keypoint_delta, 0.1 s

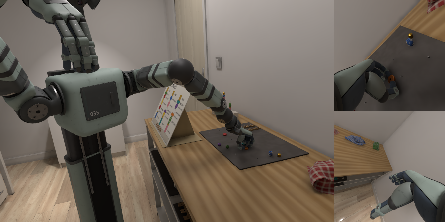R -150 15 371, 0 100 0, 70 0 -71, 81, tips 13 -10 103, 18 89 104, 3 90 105, -11 90 102. L 313 476 898, 2 100 -6, -91 0 -41, 7, tips 14 -24 90, 15 -52 92, 6 -36 57, -9 -34 51. Base. Camera 482, -3 28 96, 100 9 0

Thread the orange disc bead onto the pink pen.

R500500500 L500499500507500503494500497t500498499i501504498m500500499r500500498 B500500500
